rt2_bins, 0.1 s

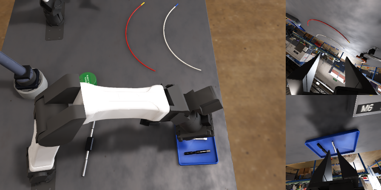R 496 -239 47, 44 -5 -90, 10 100 -1, 20. L 303 351 124, 70 -45 -55, 29 89 -36, 75. Camera 341 -490 828, 4 45 -89, 100 -9 0

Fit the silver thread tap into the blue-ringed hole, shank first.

0 129 128 122 129 129 128 186 128 128 128 128 128 128 0
